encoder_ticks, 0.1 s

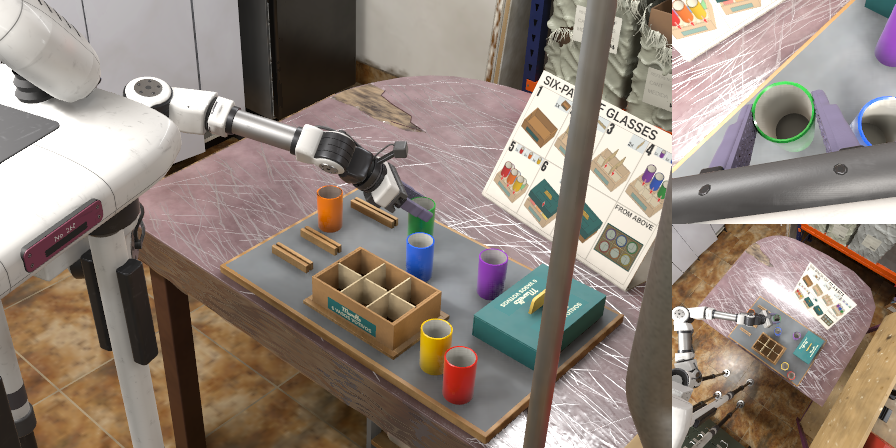R joints -31 101 98 109 117 37 -47, 790 -314 121, 50 -59 -64, -77 -64 0, 52. Torso joints 564. Base. Camera -666 -967 1175, 71 41 -57, 50 -87 -1
1694,3199,3166,3288,3379,2464,1516,52,564,0,0,2048

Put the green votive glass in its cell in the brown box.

1687,3261,3124,3296,3290,2476,1540,46,563,0,0,2048
